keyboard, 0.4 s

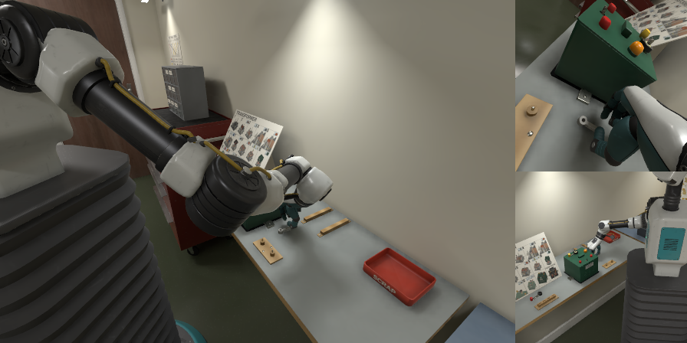R 85 502 625, 0 100 1, -38 -1 92, 6, tips 18 32 106, 18 62 107, 6 43 74, -10 40 66, -21 39 59. Base. Camera 1333, -1 44 90, 100 3 0

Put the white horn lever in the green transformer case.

> f3 z2
